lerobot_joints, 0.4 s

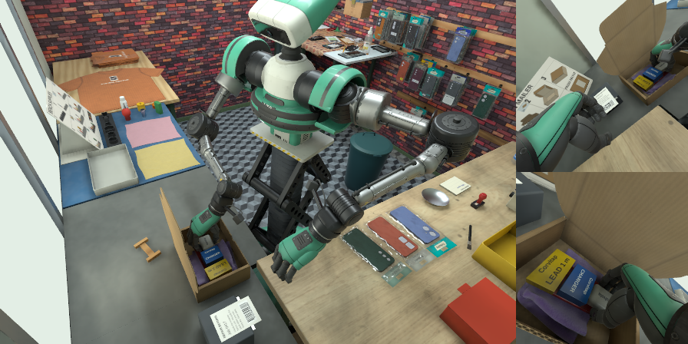R joints 46 7 -80 82 8 -86 89, 450 68 39, -1 0 -100, 97 -25 -1, 38, tips 15 18 125, 21 71 126, 4 71 126, -13 71 122, -28 67 110. L joints 64 99 -75 116 96 -43 -6, 398 382 219, -7 -5 -100, -93 37 5, 28, tips 15 -25 124, 21 -69 125, 4 -68 125, -12 -69 122, -28 -70 109. Torso joints 353. Base. Camera 762 634 869, -54 -56 -63, -73 69 2
{"right_j1.pos": 46.4, "right_j2.pos": 6.6, "right_j3.pos": -79.6, "right_j4.pos": 82.4, "right_j5.pos": 8.3, "right_j6.pos": -86.3, "right_j7.pos": 88.9, "right_grip.pos": 40, "right_thumb_x.pos": 15.0, "right_thumb_y.pos": 17.7, "right_thumb_z.pos": 124.5, "right_index_x.pos": 21.0, "right_index_y.pos": 71.2, "right_index_z.pos": 125.6, "right_middle_x.pos": 4.0, "right_middle_y.pos": 71.1, "right_middle_z.pos": 125.6, "right_ring_x.pos": -12.8, "right_ring_y.pos": 70.6, "right_ring_z.pos": 121.7, "right_little_x.pos": -27.7, "right_little_y.pos": 66.6, "right_little_z.pos": 109.6, "left_j1.pos": 63.9, "left_j2.pos": 99.0, "left_j3.pos": -74.7, "left_j4.pos": 116.1, "left_j5.pos": 96.4, "left_j6.pos": -43.4, "left_j7.pos": -6.2, "left_grip.pos": 30, "left_thumb_x.pos": 14.7, "left_thumb_y.pos": -25.1, "left_thumb_z.pos": 124.0, "left_index_x.pos": 20.6, "left_index_y.pos": -68.6, "left_index_z.pos": 125.5, "left_middle_x.pos": 4.0, "left_middle_y.pos": -68.5, "left_middle_z.pos": 124.8, "left_ring_x.pos": -12.2, "left_ring_y.pos": -68.6, "left_ring_z.pos": 121.5, "left_little_x.pos": -27.7, "left_little_y.pos": -70.4, "left_little_z.pos": 109.4, "t1.pos": 353.4, "forward.pos": 0.0, "left.pos": 0.0, "turn_left.pos": 0.0}

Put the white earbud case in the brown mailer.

{"right_j1.pos": 46.4, "right_j2.pos": 6.6, "right_j3.pos": -79.6, "right_j4.pos": 82.4, "right_j5.pos": 8.3, "right_j6.pos": -86.3, "right_j7.pos": 88.9, "right_grip.pos": 53, "right_thumb_x.pos": 14.9, "right_thumb_y.pos": 14.1, "right_thumb_z.pos": 124.5, "right_index_x.pos": 21.0, "right_index_y.pos": 79.4, "right_index_z.pos": 125.6, "right_middle_x.pos": 4.0, "right_middle_y.pos": 79.4, "right_middle_z.pos": 125.5, "right_ring_x.pos": -12.8, "right_ring_y.pos": 79.0, "right_ring_z.pos": 121.7, "right_little_x.pos": -27.7, "right_little_y.pos": 79.5, "right_little_z.pos": 109.6, "left_j1.pos": 63.9, "left_j2.pos": 99.0, "left_j3.pos": -74.7, "left_j4.pos": 116.1, "left_j5.pos": 96.4, "left_j6.pos": -43.3, "left_j7.pos": -6.2, "left_grip.pos": 29, "left_thumb_x.pos": 14.9, "left_thumb_y.pos": -25.0, "left_thumb_z.pos": 124.0, "left_index_x.pos": 20.5, "left_index_y.pos": -68.6, "left_index_z.pos": 125.5, "left_middle_x.pos": 4.1, "left_middle_y.pos": -68.5, "left_middle_z.pos": 124.8, "left_ring_x.pos": -12.2, "left_ring_y.pos": -68.7, "left_ring_z.pos": 121.5, "left_little_x.pos": -27.7, "left_little_y.pos": -70.6, "left_little_z.pos": 109.4, "t1.pos": 353.4, "forward.pos": 0.0, "left.pos": -0.1, "turn_left.pos": 0.0}
